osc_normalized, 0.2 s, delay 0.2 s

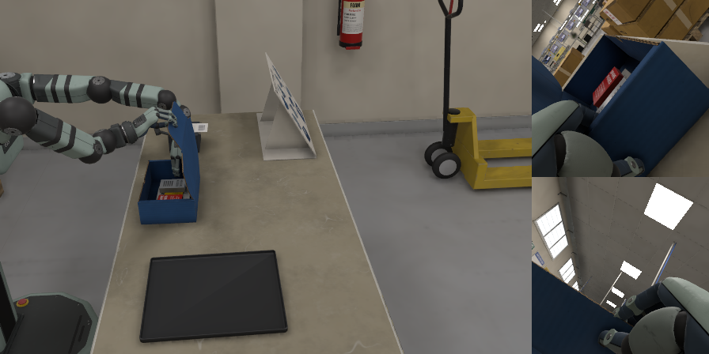R 633 -82 286, 81 41 -42, 46 0 89, 0, tips 14 34 104, 17 47 106, 4 43 104, -11 40 102. L 615 66 31, 0 -17 -99, 1 99 -17, 3, tips 13 -29 104, 18 -45 105, 8 -45 105, -11 -46 101. Base. Camera 824 -1607 975, 4 86 -50, 100 -6 -1

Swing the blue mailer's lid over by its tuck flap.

[-0.053, 0.009, -0.142, 0.008, -0.146, -0.004, 1.00, -0.001, -0.006, 0.010, 0.000, 0.000, 0.000, 0.000, 0.000, 0.000, 0.002, -0.007, -0.001, -0.002, 0.001, 0.001, 0.000, 0.000, 0.000, 1.00, 0.000, 0.000, 0.000, 0.000, 0.000, 0.000, -0.004, -0.011, 0.012, 0.000, 0.000, 0.000, 0.000, 0.000, 0.000]
